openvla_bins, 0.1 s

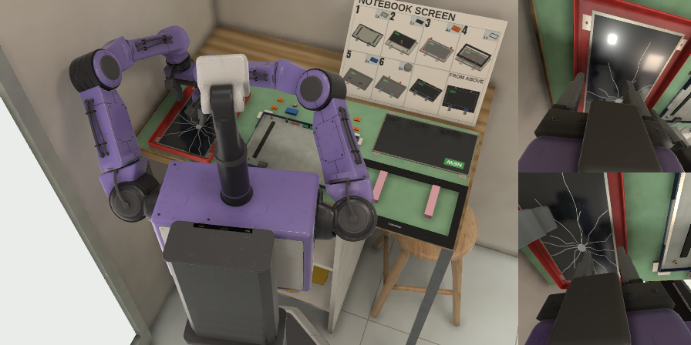R -135 -141 1623, -5 57 82, 92 35 -19, 44. L -204 -225 1697, 16 64 75, 91 21 -37, 70. Base. Camera 1228, -6 -62 -78

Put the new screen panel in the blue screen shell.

136 126 129 128 127 127 120 133 129 126 128 126 125 191 128 128 128
